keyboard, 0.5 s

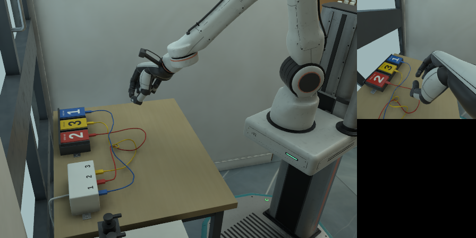R -143 603 1110, -45 88 -14, -30 0 95, 4, tips 24 48 154, 25 85 157, 9 62 105, -14 57 94, -30 56 84. Base. Camera 773, 2 52 85, 100 -4 0

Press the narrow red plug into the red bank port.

> f1 w1 z10 thumb 0 -8 0 index -1 9 0
